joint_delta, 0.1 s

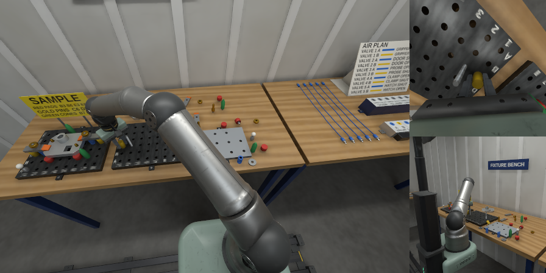R joints -34 56 22 63 -20 64 11, 509 475 43, -1 1 -100, -71 71 1, 23. Torso joints 510. Base. Camera 8 141 666, 62 -7 -78, -12 -99 0

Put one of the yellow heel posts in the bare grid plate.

R500500500500500500500515
